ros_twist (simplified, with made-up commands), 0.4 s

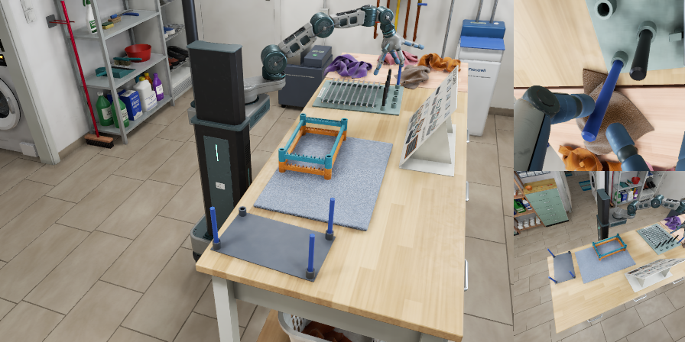R 513 -639 1022, 25 -35 -90, 82 58 0, 24, tips 0 -20 158, 124 0 138, 0 23 158, -124 0 138. Base. Camera -1711 -909 1812, 76 36 -55, 41 -91 -4

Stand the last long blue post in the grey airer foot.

twist: {linear: {x: 0.003, y: -0.010, z: -0.043}, angular: {x: 0.00, y: 0.00, z: 0.00}}
gripper: {position: 0.000}
thumb: {thumb_x: 0.000, thumb_y: 0.019, thumb_z: 0.000}
index: {index_x: 0.000, index_y: 0.000, index_z: 0.000}
middle: {middle_x: 0.000, middle_y: -0.017, middle_z: 0.001}
ring: {ring_x: 0.000, ring_y: 0.000, ring_z: 0.000}
cmd_vel: {linear: {x: 0.000, y: 0.000}, angular: {z: 0.000}}
